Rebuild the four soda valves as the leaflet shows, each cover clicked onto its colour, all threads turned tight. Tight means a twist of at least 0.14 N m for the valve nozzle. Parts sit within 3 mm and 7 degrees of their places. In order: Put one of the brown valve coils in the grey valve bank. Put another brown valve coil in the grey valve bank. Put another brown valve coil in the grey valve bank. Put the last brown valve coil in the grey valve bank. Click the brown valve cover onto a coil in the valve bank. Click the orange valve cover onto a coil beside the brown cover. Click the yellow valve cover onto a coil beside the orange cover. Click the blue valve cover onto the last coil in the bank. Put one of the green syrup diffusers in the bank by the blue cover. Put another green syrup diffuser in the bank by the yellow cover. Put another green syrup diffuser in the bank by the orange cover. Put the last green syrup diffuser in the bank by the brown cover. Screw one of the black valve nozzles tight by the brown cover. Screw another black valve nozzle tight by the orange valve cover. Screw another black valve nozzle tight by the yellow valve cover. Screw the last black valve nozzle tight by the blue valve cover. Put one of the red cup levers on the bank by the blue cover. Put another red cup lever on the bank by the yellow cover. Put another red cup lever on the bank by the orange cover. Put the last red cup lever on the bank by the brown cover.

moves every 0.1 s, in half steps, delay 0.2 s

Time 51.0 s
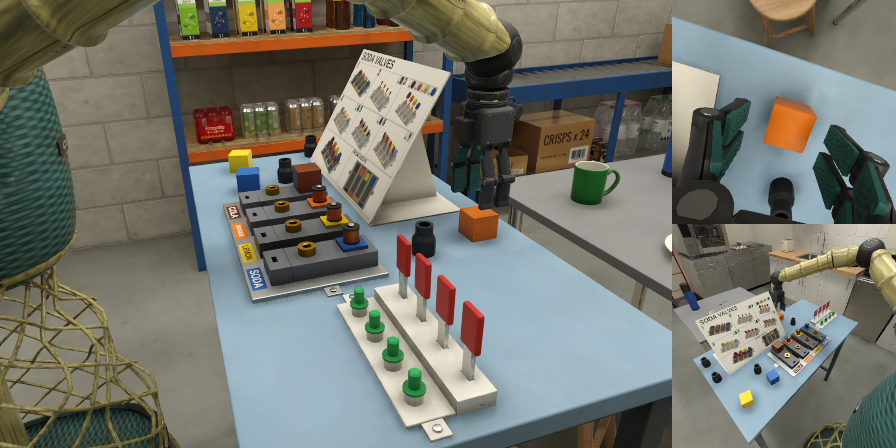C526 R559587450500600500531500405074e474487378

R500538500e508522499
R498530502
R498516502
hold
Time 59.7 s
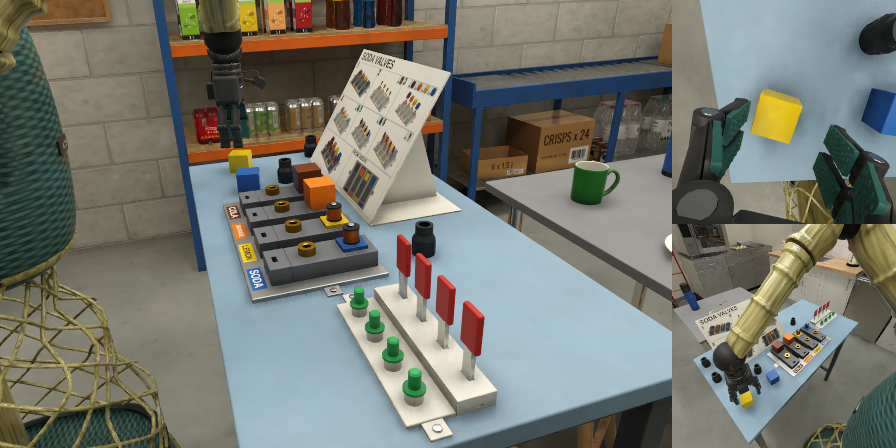C526 R439584550500600499497499400074e448451456

hold
hold
hold
hold
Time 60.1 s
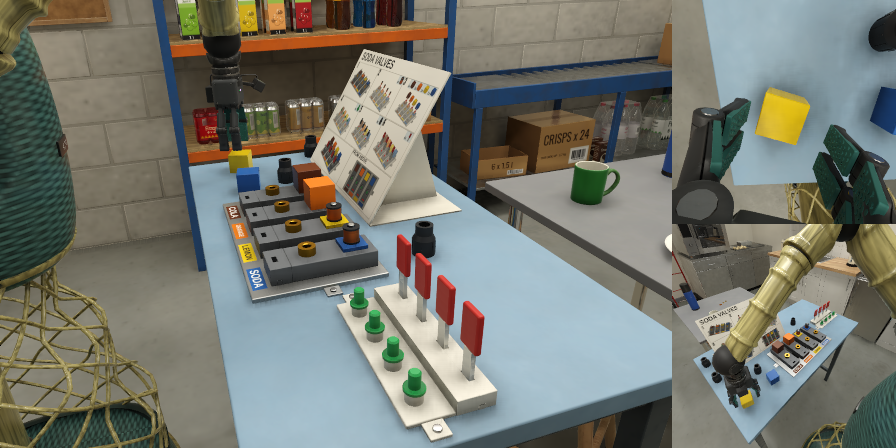C526 R438585551500600500497500400074e448452458

R508510505
R515522509500502500500
R513536507
R504544502
R498542500e510522519
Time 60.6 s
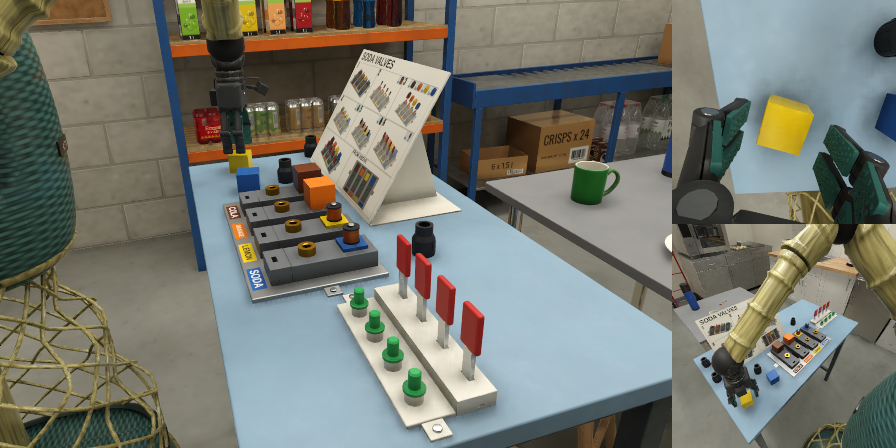C526 R440588552500600500496500400074e448454460

R498532500
R500518500
R500506500
hold
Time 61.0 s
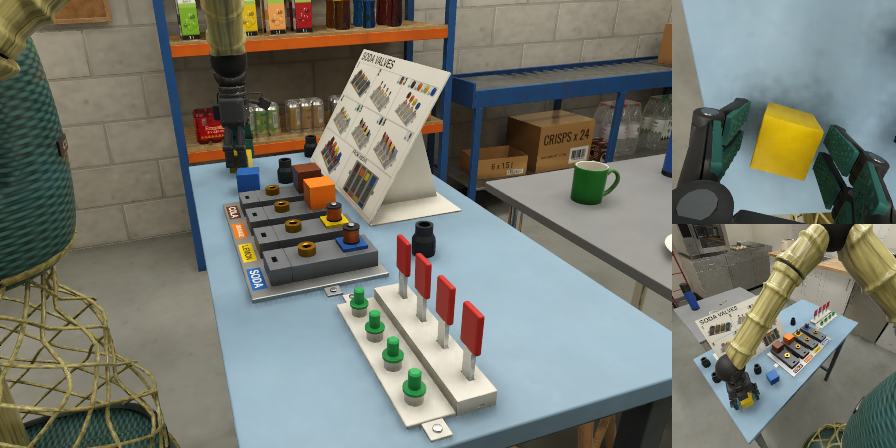C526 R441597552500600500496500400074e450458464

R500500500500500500460
R500500500500500500460
R500500500500500500460
R500498500500500500460
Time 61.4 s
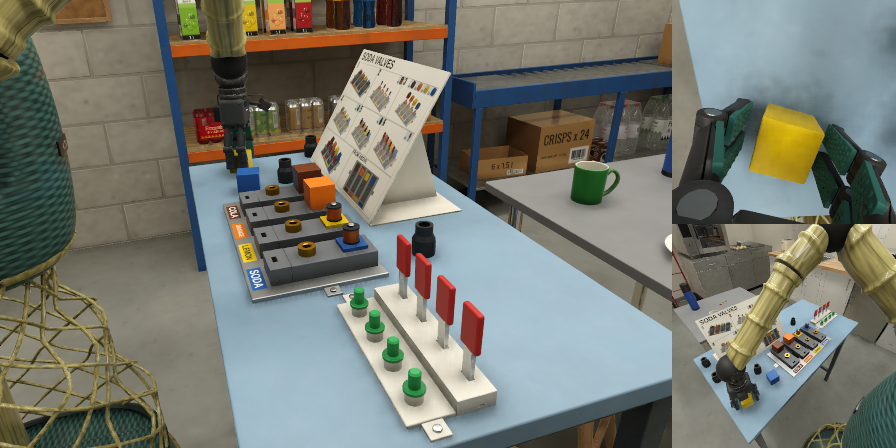C526 R441597552500600500496500400063e450458464

R500498500500500500490
R500500500500500500490
R498500500500500500490
hold
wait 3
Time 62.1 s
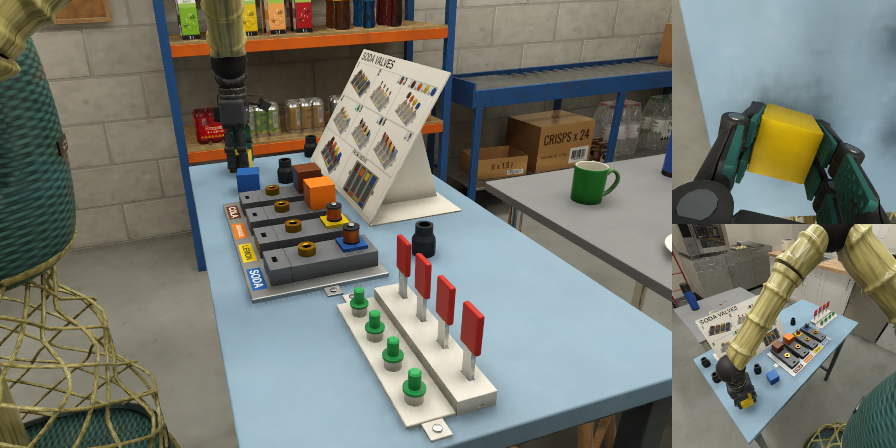C526 R441597552500600500496500400047e450458465

R493478493500498500500
R490456481
R498444452500496500500e499462438
R510446425500494500500e509464411
R527454410500492502500e514470399
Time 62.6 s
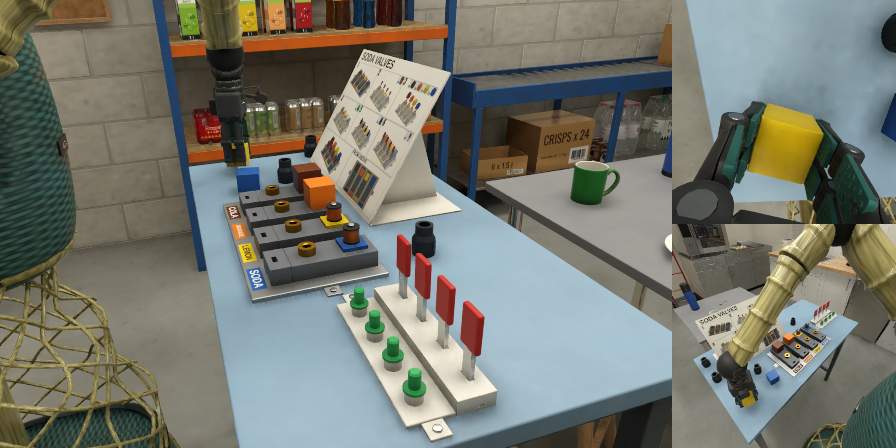C526 R439590549501600500498500400047e449455461

R538462407498492502500e515478394
R544470406498492500500e515486394
R548474406498492500500e513490395
R551478408498492500500e511496395
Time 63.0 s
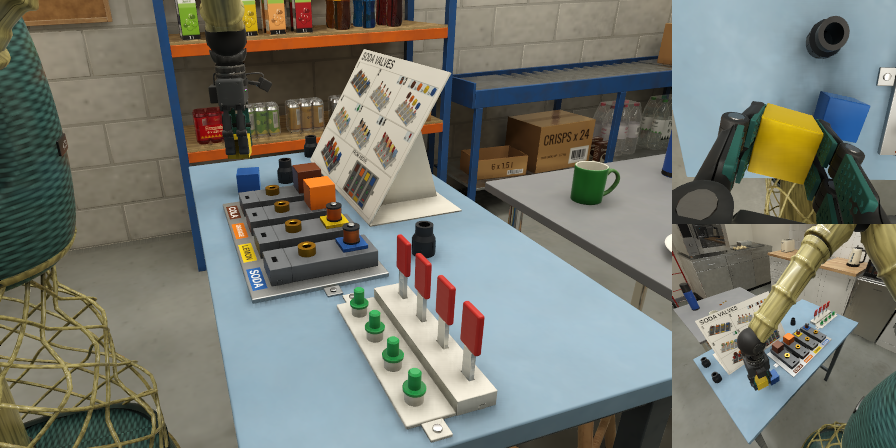C526 R447580527500600501504501400047e452447434

R553480407498490500500e509500395
R555482407498490500500e507504395
R557484409498490498500e503508395
R557486409498490498500e500512398
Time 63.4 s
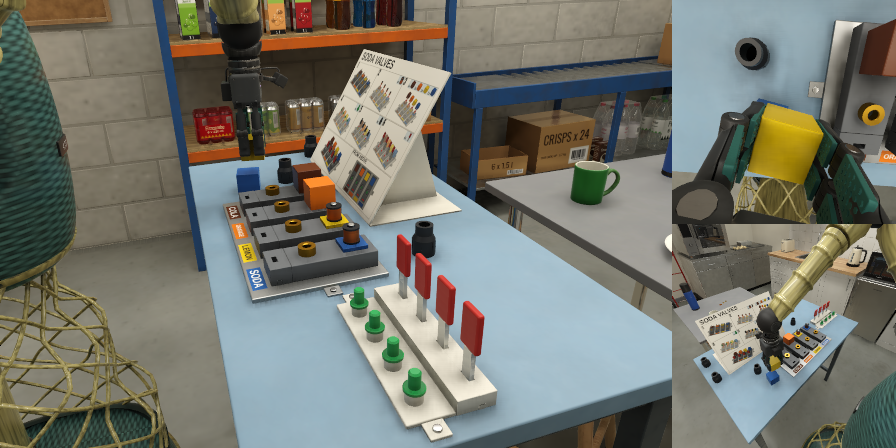C526 R458576507500600501511501401047e454447410

R559486409498490500500e498514398
R559490409498492500500e496518402
R559492411500492500500e492522404
R559492411498490498500e488524407
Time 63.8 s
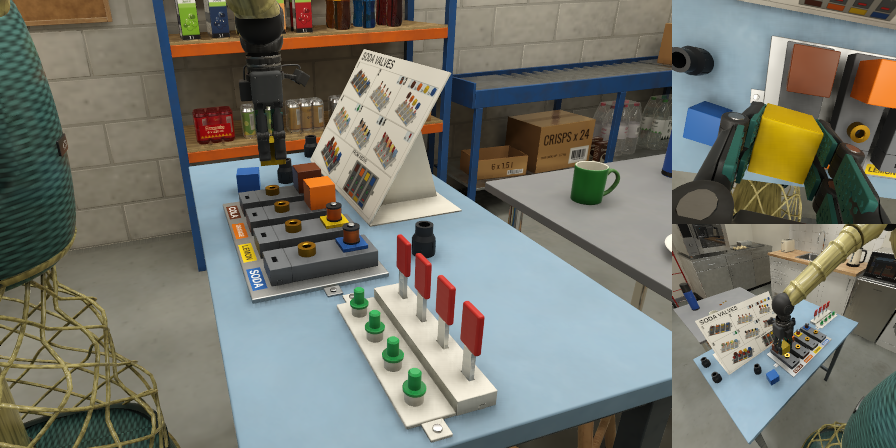C526 R471573487500600500518500402047e454450388

R561494409498490498500e487526411
R561496411498492500500e485526417
R561500411498492500500e485528421
R561504415498492498500e486530429
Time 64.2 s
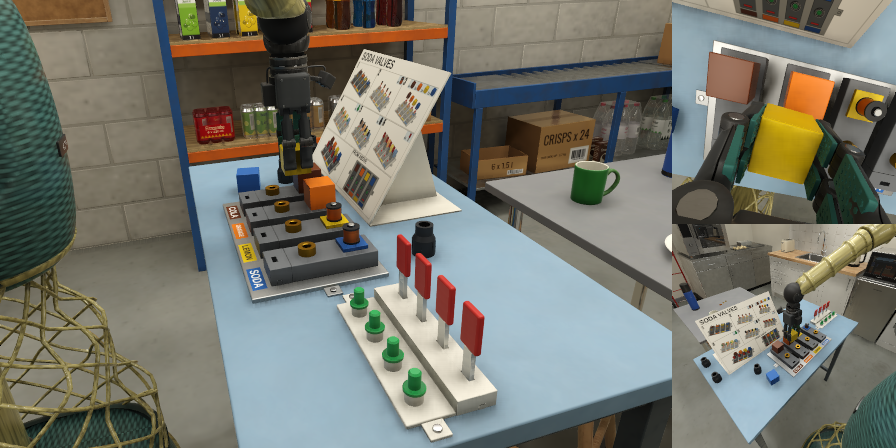C526 R482572470500600501525501403047e453455372

R556510421498494498500e489530439
R543516440498496500500
R527520464
R513512483
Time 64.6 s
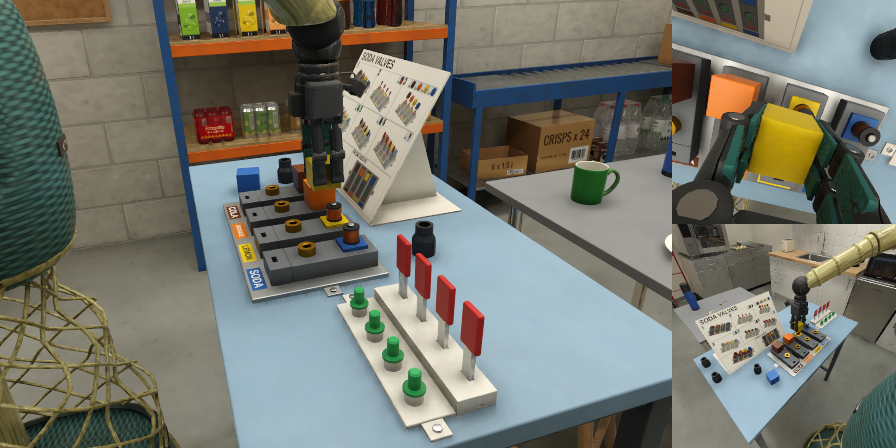C526 R495574451500600500530501405047e450463353

R504502496
R500498502500500498500
hold
R500502500
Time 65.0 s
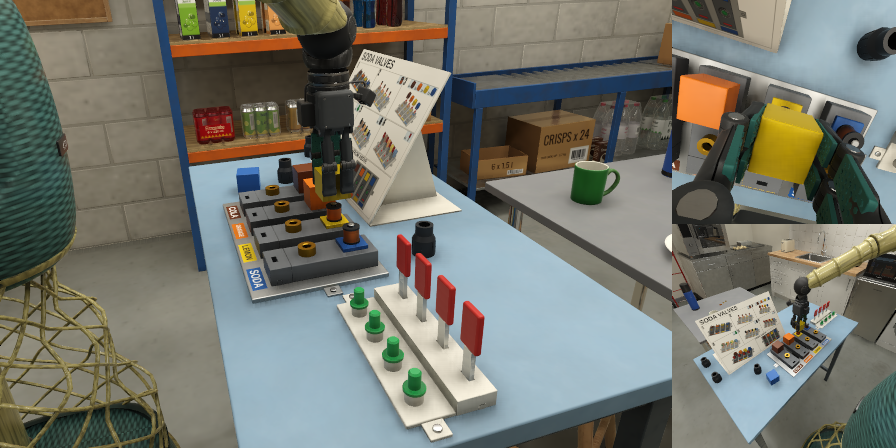C526 R497576449500600500530500405047e450464353

R500514502
R500528502
R500538502e516518505
R500540502
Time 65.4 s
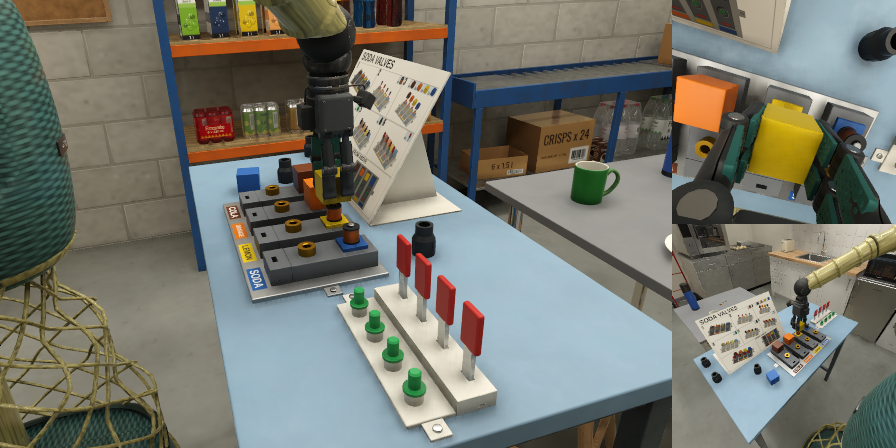C526 R497578449500600500530500405047e450464353

R500536500
R500526500
R498524500
R498524500
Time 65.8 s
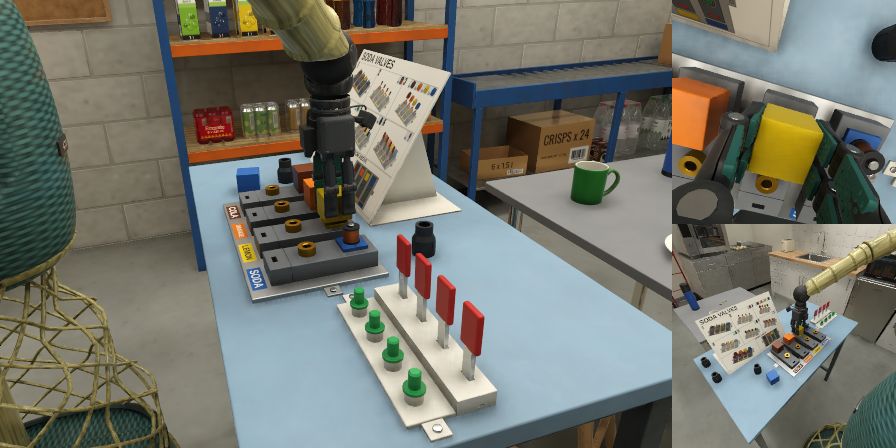C526 R497587449500600500530500405047e454468355

R500528502
R500530502
R500532502
R500532504
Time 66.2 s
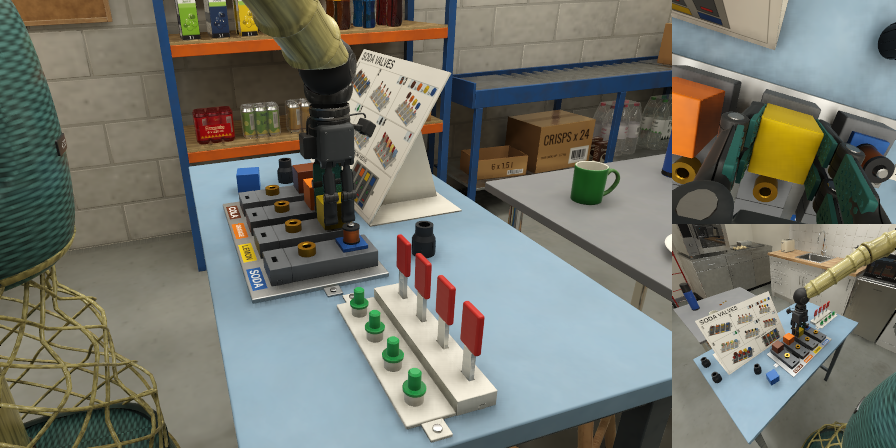C526 R497588448500600500530499405047e455468356

Re512520501
hold
R500532504502498502500
hold
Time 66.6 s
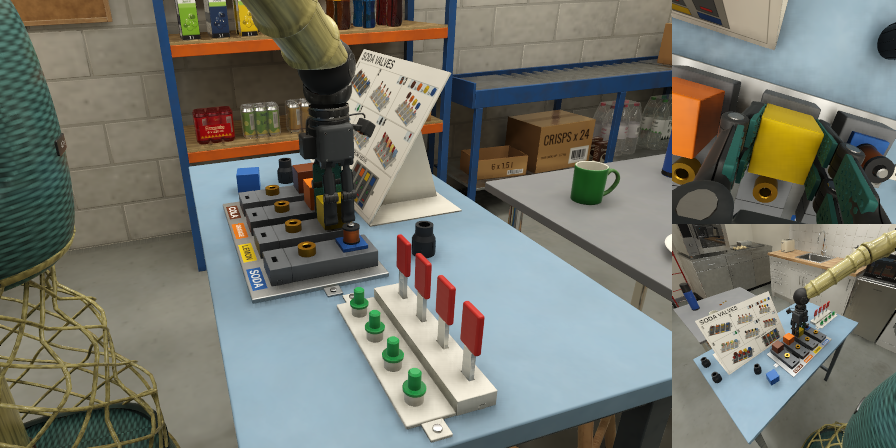C526 R497589449501600499530499405047e455469356

hold
R500514504
R500500504
R500496502
hold
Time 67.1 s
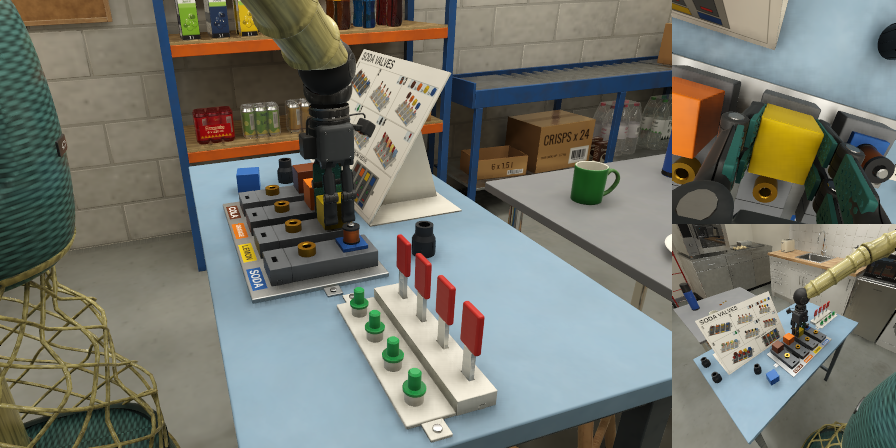C526 R497589449501600499530499405047e455469356

hold
R500496504502498502515
hold
hold
R498500500500500500500
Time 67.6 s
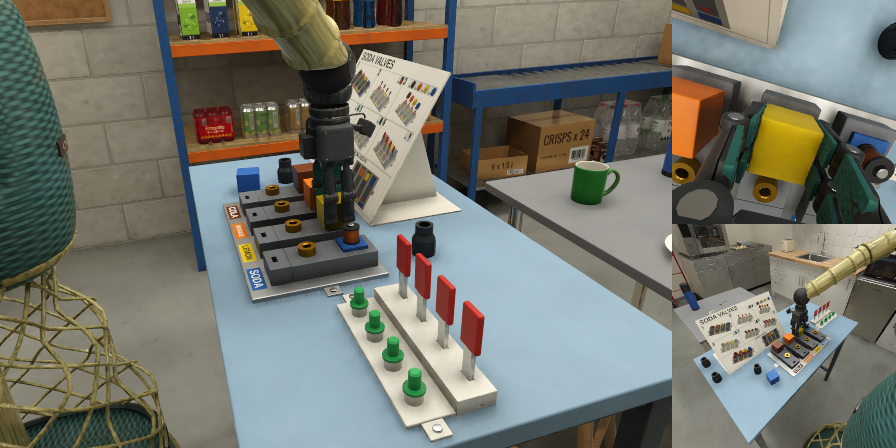C526 R497588449500600500530500405059e455468355

hold
hold
hold
R500474500
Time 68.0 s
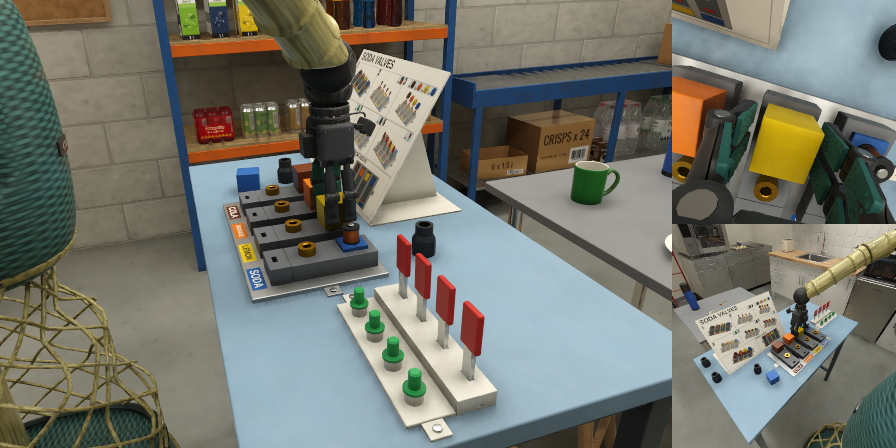C526 R497588449500600500530500405062e455468355

R498450504e483484491
R482438526500502500500e484474503
R466442549500504500503e490466525
R450462572498506500500e500462550
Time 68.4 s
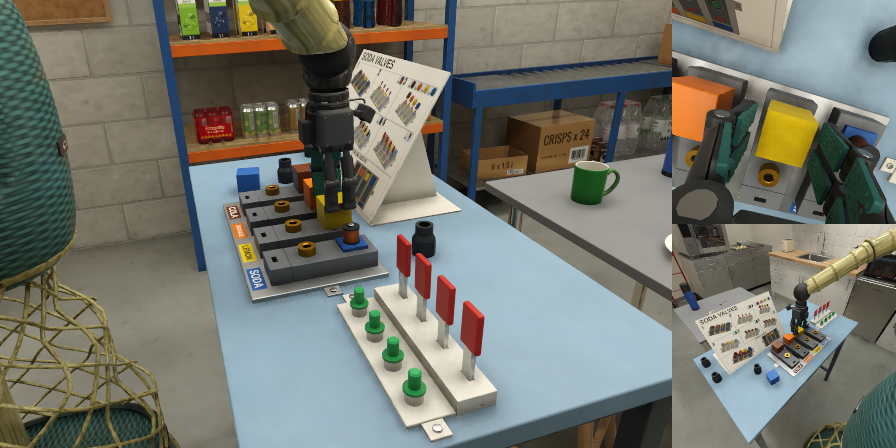C526 R497581449500600500530500405062e453466354

R439482585498506500506e510464569
R437494589500506500500e513466579
R435500590502508502500e513468583
R435506590502508502500e513472587
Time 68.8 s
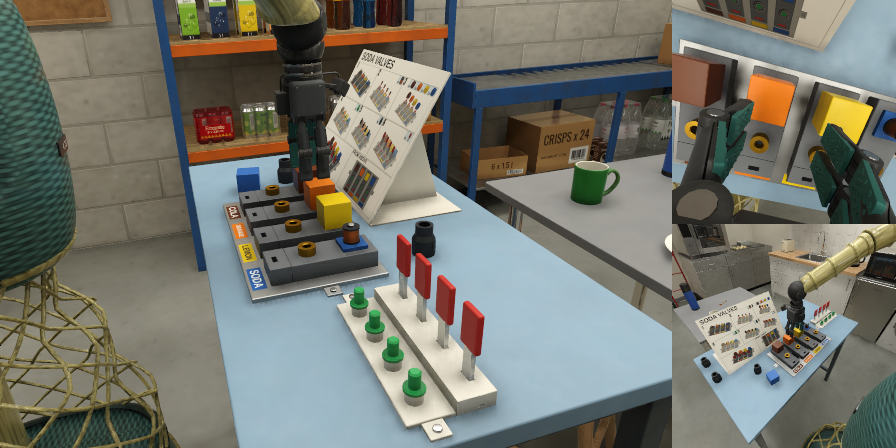C526 R483574468501600499526499403069e453456369

R435508592500508500505e514476593
R435510592500508500500e510478596
R435512592502508502500e508482598
R435516590502508502500e506486600
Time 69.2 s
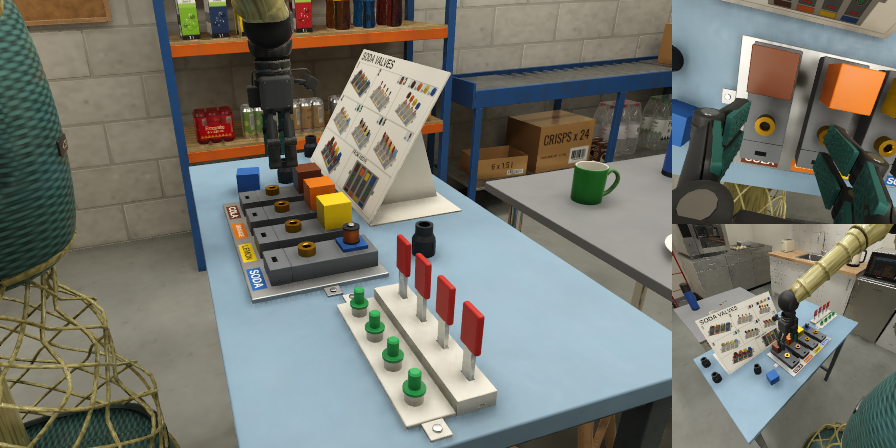C526 R471575485501600499520499402074e454452384

R437520587502508500500e503488604
R439526587502506500500e501494604
R444528579502506502500e500500598
R459532558e502506576
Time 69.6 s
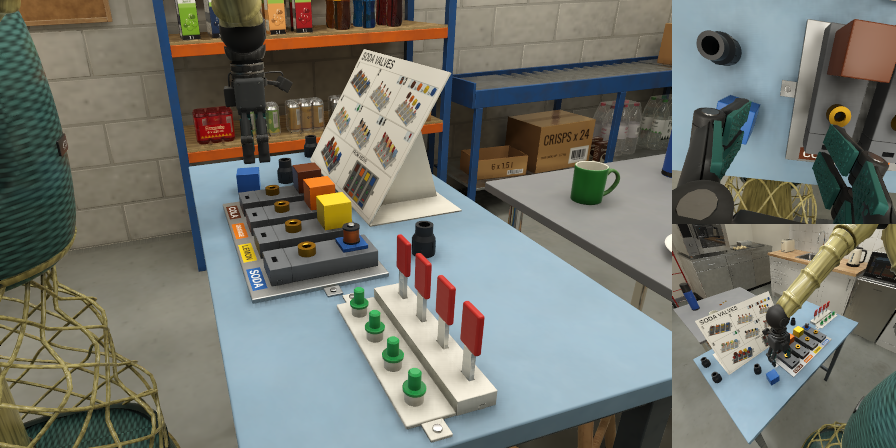C526 R457578504501600499514499401074e455447407

R475530534502502500500e504510552
R489520515e504508524
Re502504506
hold
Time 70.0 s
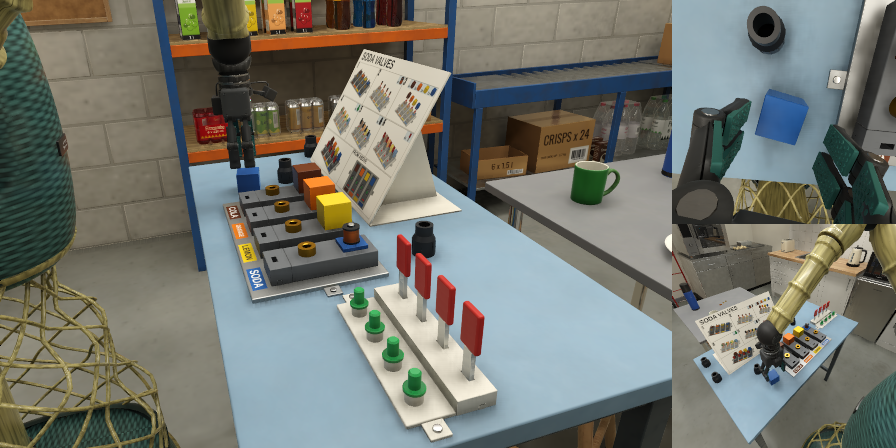C526 R449585515501600500512500401074e455448425

hold
R506512503
R513524507
R508536505
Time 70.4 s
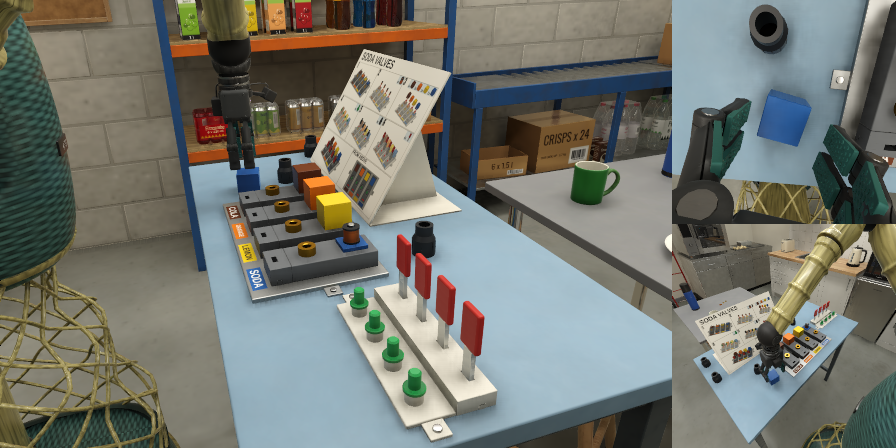C526 R449585516501600500512500401074e455448425

R502544502500502500500
R498540500e512520523
R500532500500500500500e511518515
R500518500
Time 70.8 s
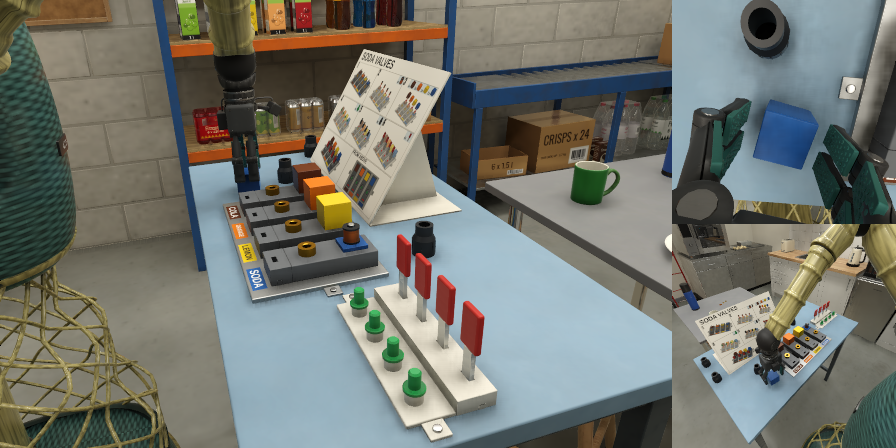C526 R450594516500600500511500401074e458453431

hold
hold
R500498500500500500460
R502500500500500500460
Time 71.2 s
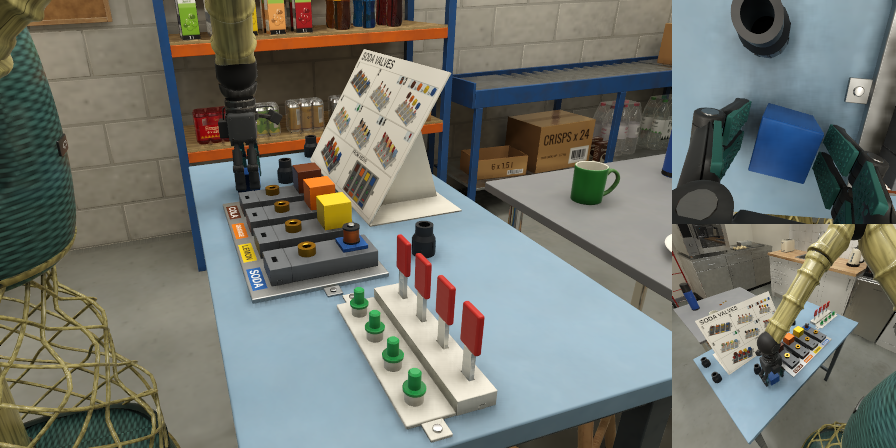C526 R451597516500600500511500401074e458454432

R500500500500500500460
R498500500500500500460
R498500500500500500490
R500500500500500500490
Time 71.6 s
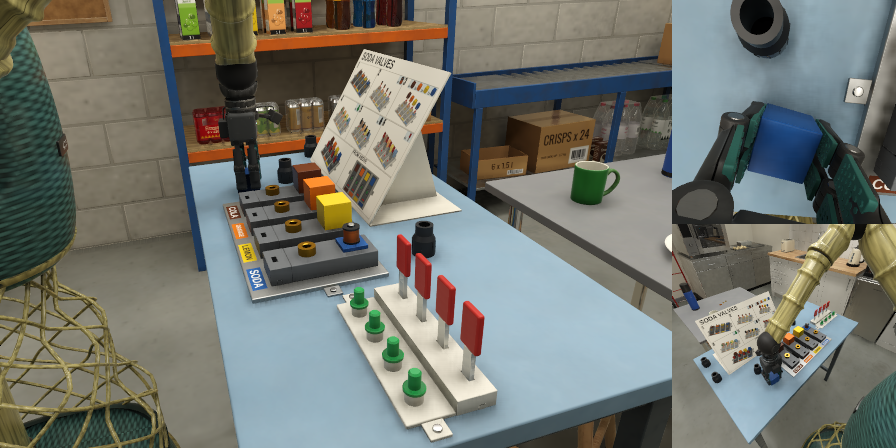C526 R451597516500600500511500401047e458454432

R500500500500500500490
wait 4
R502476496
R507452485500498500500
R517442458e494480424
R528444431500496500500e496484398
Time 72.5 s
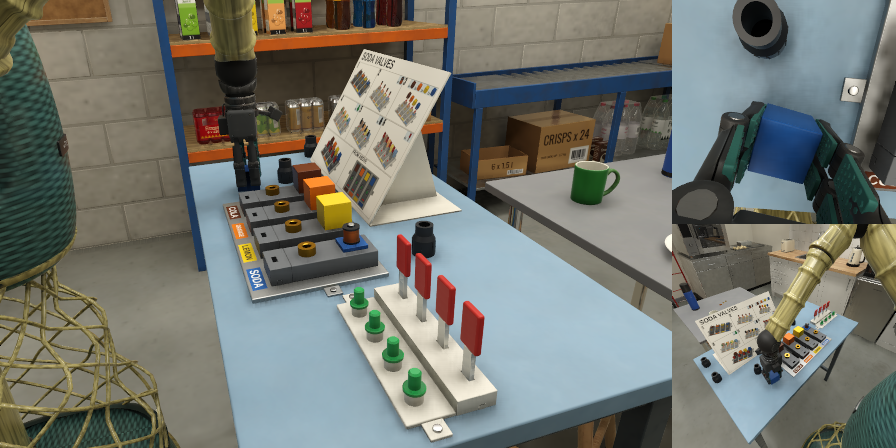C526 R451593516500600500511500401047e458453431

R537454415498494500500e493488388
R541462408498494500500e489494389
R541468408498496500500e487500389
R543472408498496500500e485504391
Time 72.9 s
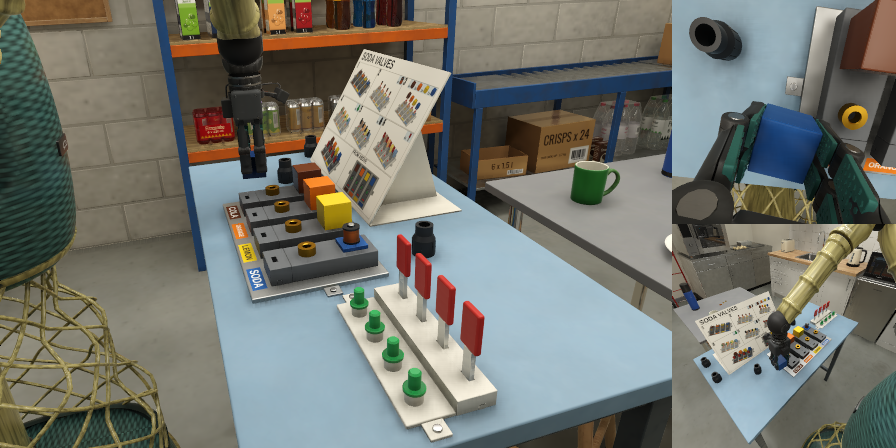C526 R459581498500600501515501401047e455448404

R544476406498494500500e483508391
R544480404498494500500e479512393
R544482406498494500500e475516396
R546484406498494498500e474520400
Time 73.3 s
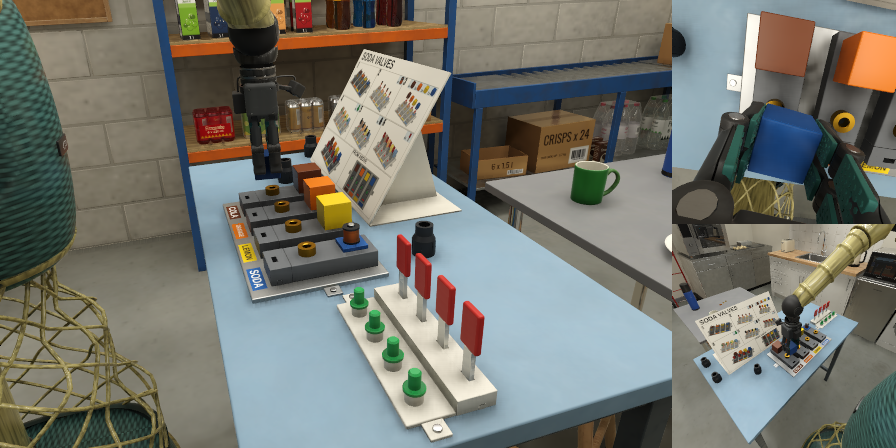C526 R468576477500600501519501402047e452451379

R550486406498494498500e472522404
R550488406498494500500e470526408
R551490408498494500500e471530414
R553492409498494498500e471532420
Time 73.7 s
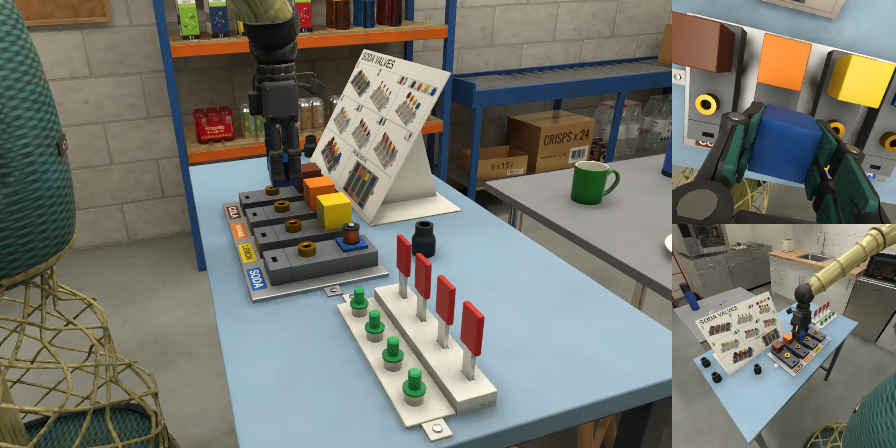C526 R477573459500600501523501403047e448455362

R557496411498494498500e474534428
R561500413498496500500e477534436
R566506420498496500500e486534451
R567512434498496498500e495530466
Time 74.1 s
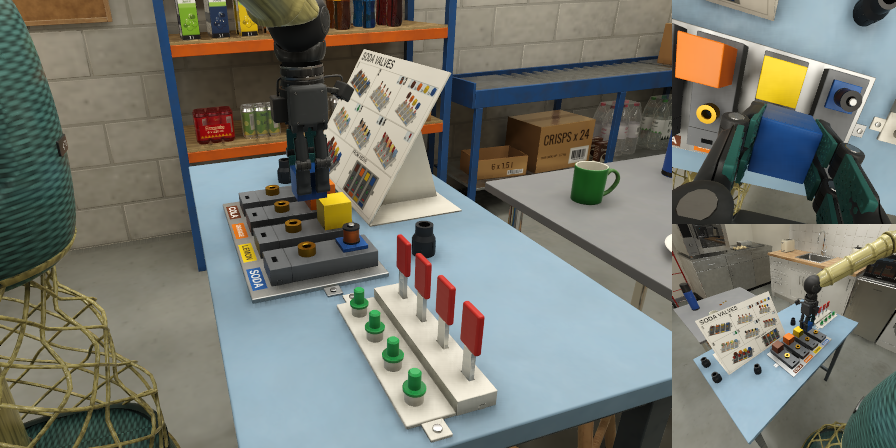C526 R489572439500600501528501404047e442462343

R555516459
R541516485498498498500
R522510498
hold
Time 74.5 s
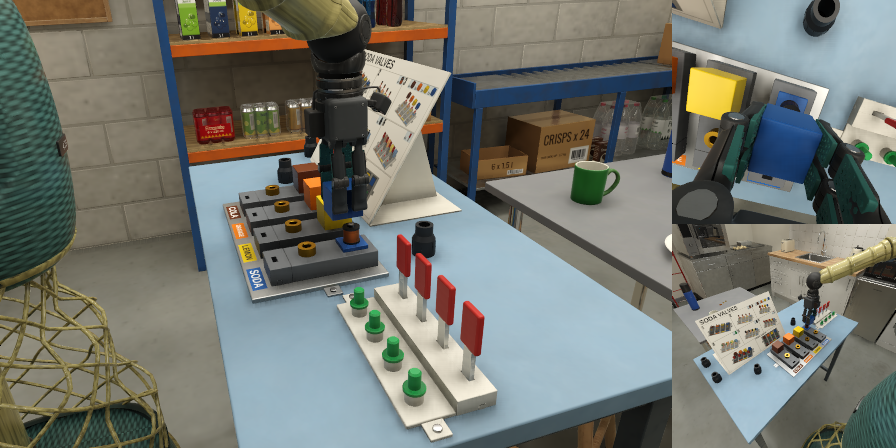C526 R502575427500600500530500405047e440469335

hold
hold
R500512502
R500528502
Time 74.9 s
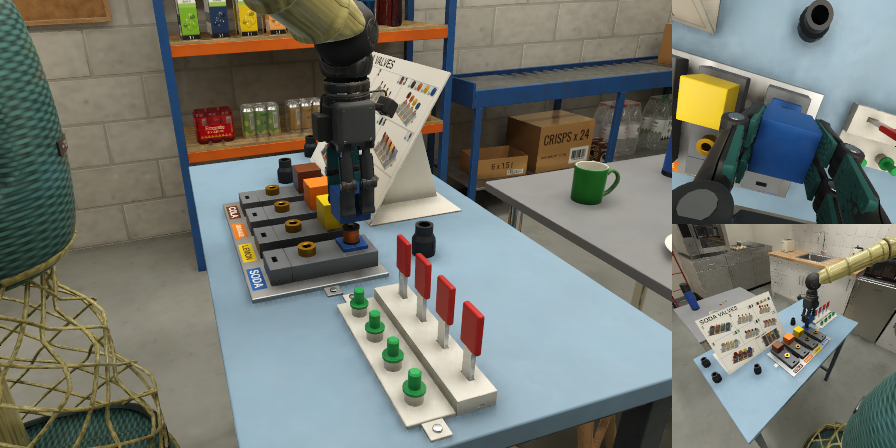C526 R504576427500600500530500405047e442469337

R500538502
R500538502e514516503
R498534500
R498528500
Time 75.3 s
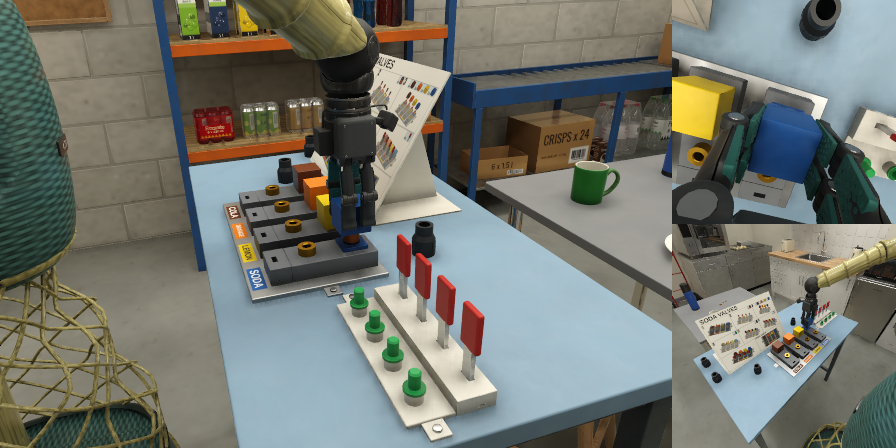C526 R504582427500600500531499405047e444470338

R498524502
R500524502
R500526502
R500530502
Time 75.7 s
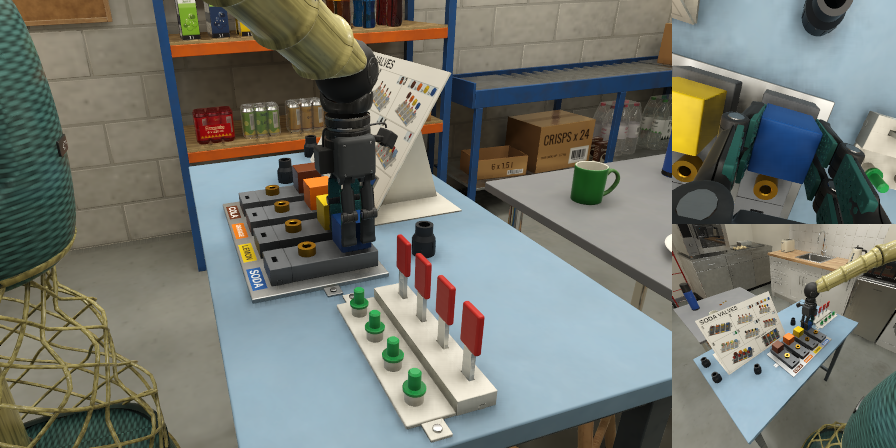C526 R504588427501600499530499405047e446473339

R500532502
hold
R500532502502500502500
hold
